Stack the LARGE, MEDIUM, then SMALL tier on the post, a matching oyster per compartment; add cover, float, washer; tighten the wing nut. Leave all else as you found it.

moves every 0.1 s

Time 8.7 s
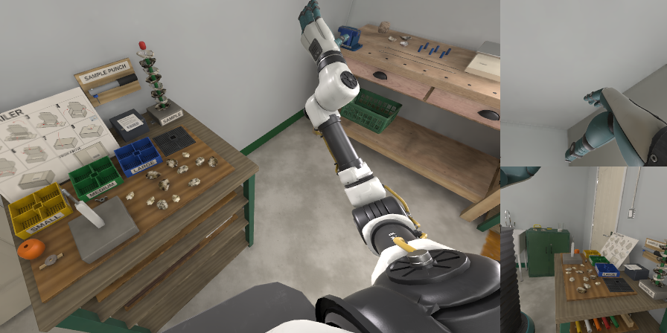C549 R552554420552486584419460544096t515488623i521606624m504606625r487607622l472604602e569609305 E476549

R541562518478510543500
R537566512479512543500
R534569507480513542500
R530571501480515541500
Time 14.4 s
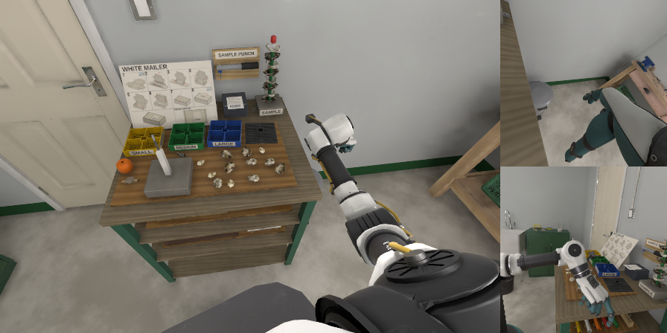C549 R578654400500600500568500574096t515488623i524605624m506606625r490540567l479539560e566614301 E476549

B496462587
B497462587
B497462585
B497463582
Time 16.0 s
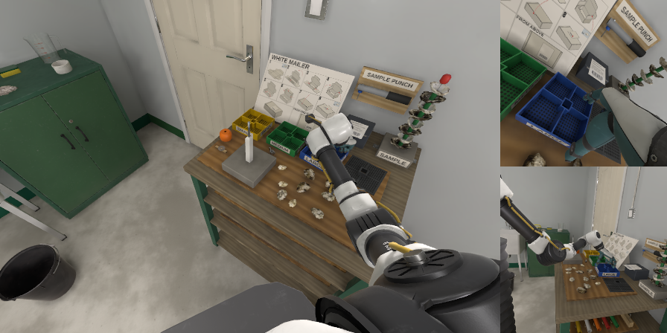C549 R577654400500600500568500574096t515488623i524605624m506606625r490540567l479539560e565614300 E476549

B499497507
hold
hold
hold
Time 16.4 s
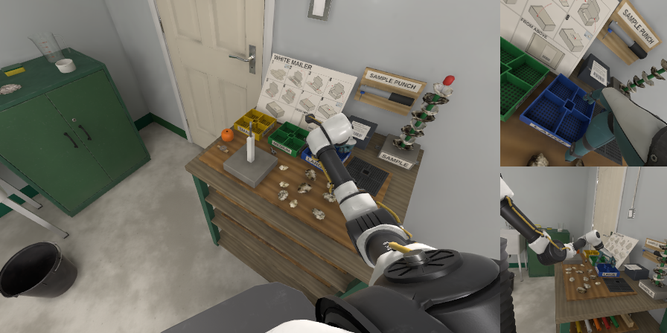C549 R578654400500600500568500574096t515488623i524605624m506606625r490540567l479539560e566614301 E476549

hold
hold
hold
hold
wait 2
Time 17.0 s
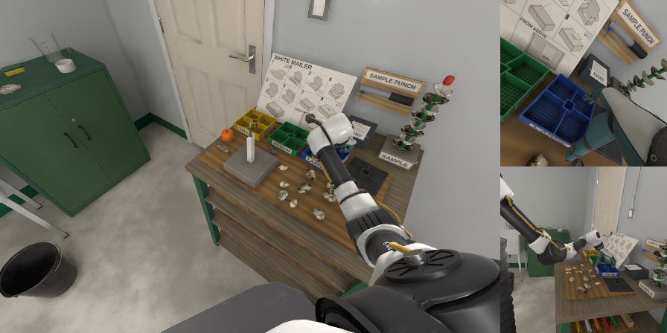C549 R578654400500600500568500574096t515488623i524605624m506606625r490540567l479539560e566614301 E476549

hold
hold
hold
R499499498
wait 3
R498503496t500505501i500493501m500495500
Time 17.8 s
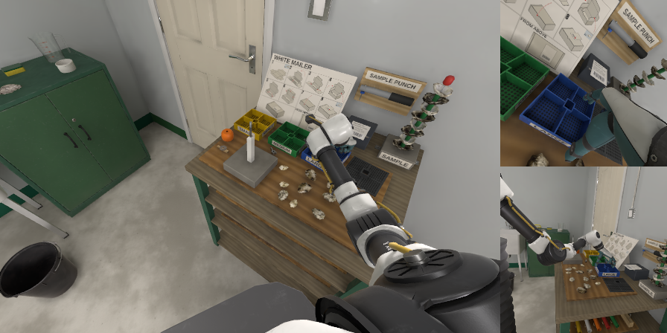C549 R578654400500600500568500574096t515488623i524605624m506606625r490540567l479539560e566615301 E476549

R497509493500501500500i500492501
R497517492i500493501m500495500
R498520494t500507500i500495500m500495500
R499519497i500495500m500495500
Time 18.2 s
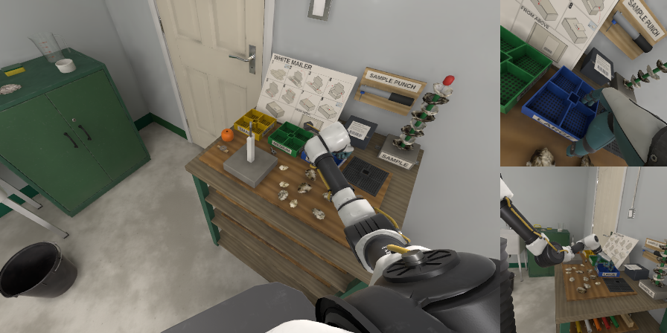C549 R577661398499600500568500573086t515496624i524595626m506599625r490540567l479539560e565616298 E476549

R500514498t500506500m500495500
Rt500506500i500496500m500495500
R499502499t500507500i500495500m501495500
Rt500507500m501495500
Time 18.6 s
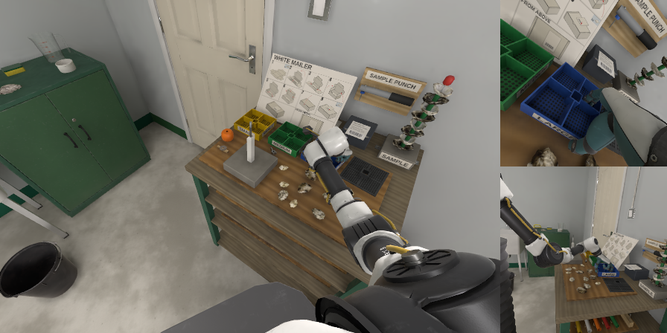C549 R577664398500600500568500573073t515503624i524590625m506593625r490540567l479539560e564617298 E476549

Rt500506500i500495500m500495500
Rt500501500i500501500m500495500
Rm500495500
Rt500507500i500497500m500498500r500500499
Rt501521499i499490500m500493499r500500497l500501498
Rt501533496i499484499m500487498l501500497
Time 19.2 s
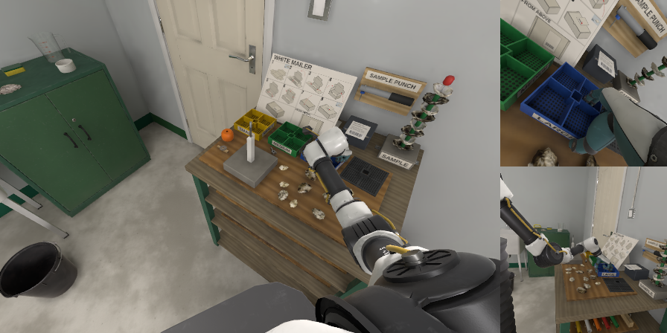C549 R577664398499600500568500573069t515505624i524590625m506589625r490540566l479539559e563617298 E476549

Rt502535495i499483499m499484497r500500497l501500497
Ri499481499m499483497r500500497l501501497
Rr500500497l501500498
Rt502535494r500500497l500500498
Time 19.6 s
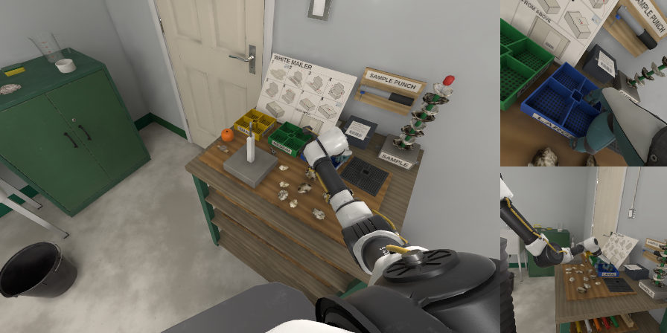C549 R577664398499600500568501573067t515507624i524589625m506589625r490540562l479540555e563617298 E476549

Rr500500497l500500498
hold
R500490499r500501497l500501498
R499477499
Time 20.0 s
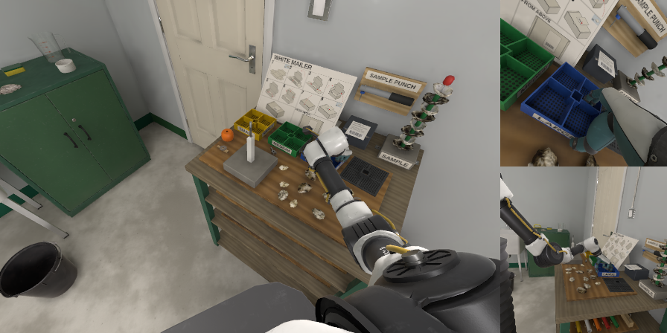C549 R577664398499600500568501573067t515507624i524589625m506589625r490540559l479540553e564617298 E476549

R494463500
R484454503500499499500r500501499l500501499
R473448506500492500500
R464445509500482501500
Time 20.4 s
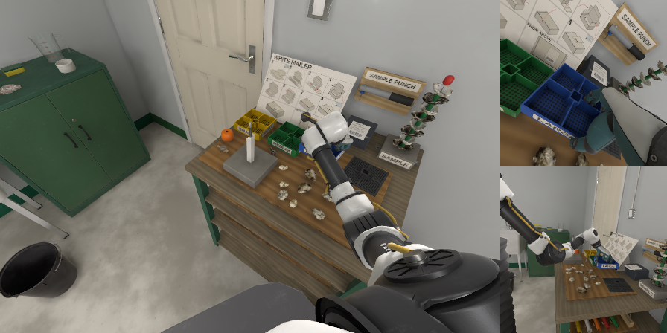C549 R572649399500600500566500575067t515507624i524589625m506589625r490541557l478541552e563615301 E476549

R461447510500473501500t503534494r499501499l500501499
R462450510501468501500
R465454508501466502500
R467457507500465502500r500502499
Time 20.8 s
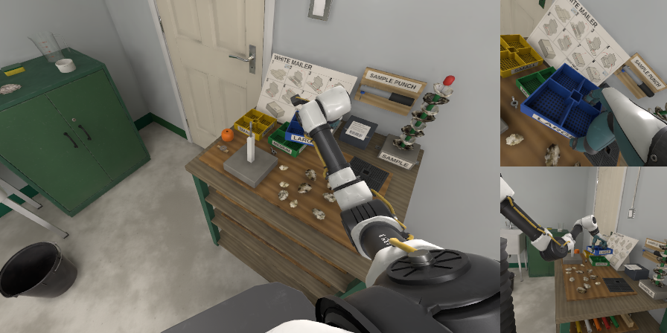C549 R560632403499600500538501592067t515507624i524589625m506589625r490542556l478542551e563611306 E476549

R467460506500465502500
R467462506500465502500
R466464505501465502500
R465465503501465502500
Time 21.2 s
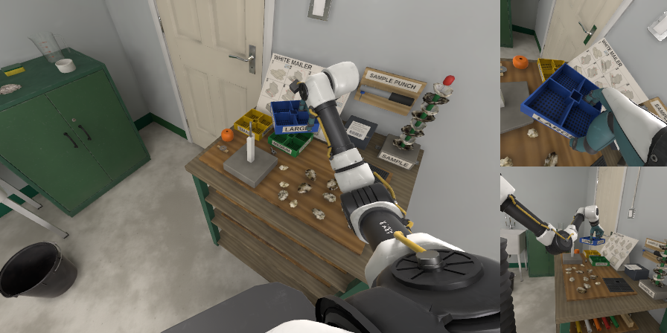C549 R545616406497600498487502599067t515507624i524589625m506589625r490543556l478542551e562605313 E476549

R461467501501465502500
R458468499500465502500
R453473495500466502500
R448479490500467502500
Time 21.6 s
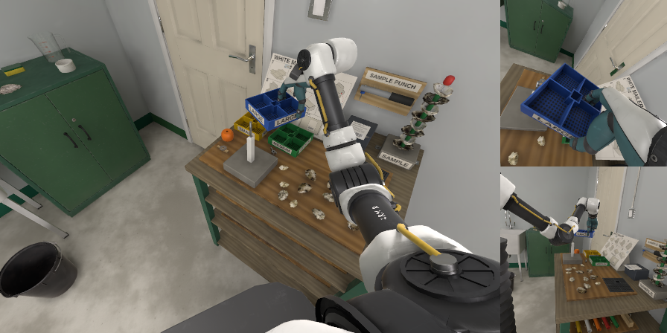C549 R530605406497600497444501583067t515507624i524589625m506589625r490543556l478542551e554598321 E476549

R449489485500472501500
R456497483500479501500
R469501485500487501500
R484500491500494501500
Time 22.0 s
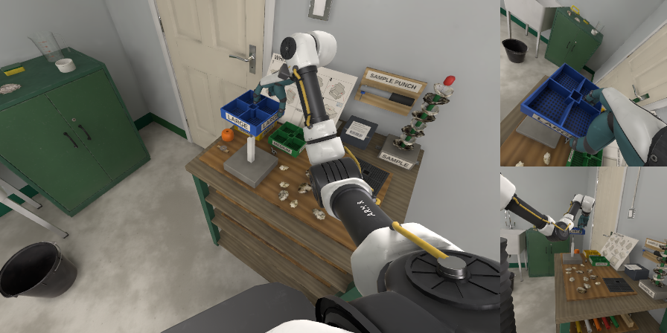C549 R513604400497600495422500563067t515507624i524589625m506589625r490543556l478542551e544597323 E476549

hold
hold
hold
hold
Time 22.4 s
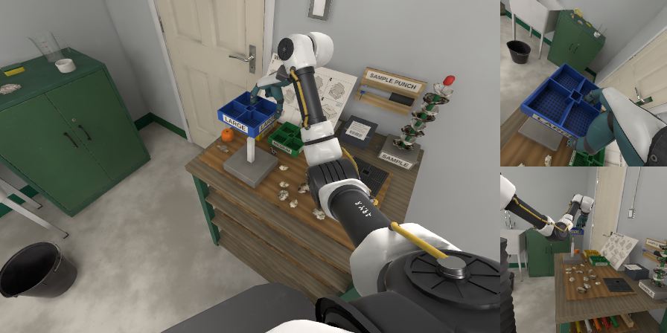C549 R512604400497600495421500562067t515507624i524589625m506589625r490543556l478542551e543597323 E476549

R499498498
hold
hold
R501509498500499500500
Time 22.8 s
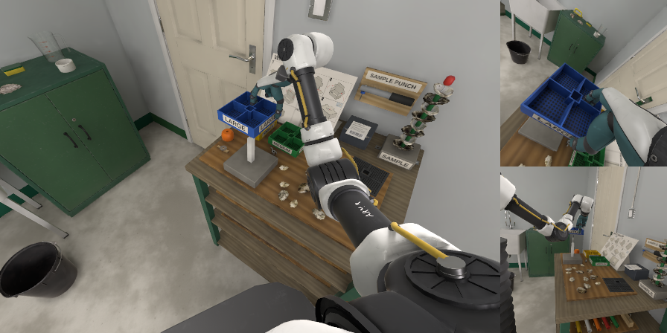C549 R512604400497600495421500562067t515507624i524589625m506589625r490543556l478542551e544598322 E476549

R502521498
R502530498
R500531498
R500532498
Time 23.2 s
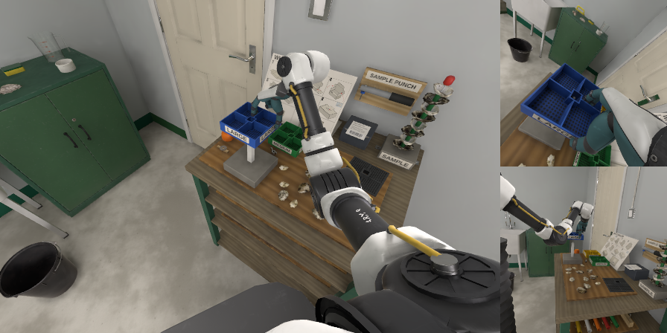C549 R513616400497600495421501561067t515507624i524589625m506589625r490543556l478542551e545602319 E476549

R499532498
R499532498
R499532498
R500532499
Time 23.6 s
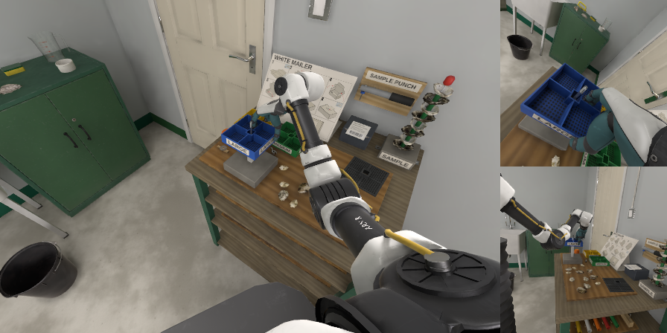C549 R513629400497600495421501561067t515507624i524589625m506589625r490543556l478542551e546606316 E476549

R500532499
R499532499
R499532498
R499532498
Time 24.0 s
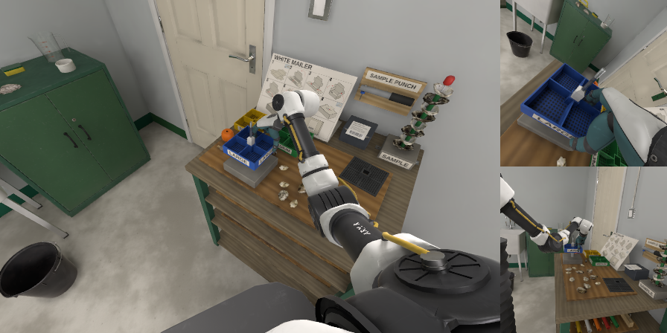C549 R513642400497600495421501561067t515507624i524589625m506589625r490543556l478542551e545610313 E476549

R500532498
R500530499
R500525499
R500515498
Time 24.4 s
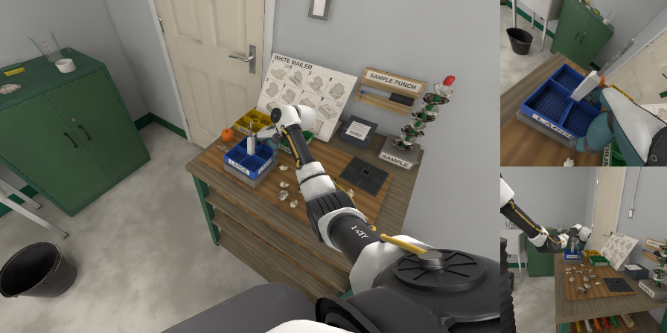C549 R513654400497600495421501561067t515507624i524589625m506589625r490543556l478542551e544612311 E476549

R499505498
hold
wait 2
R500498499500500500500t501518499i499491500m500491499
Rt499500500i500499500m500499500
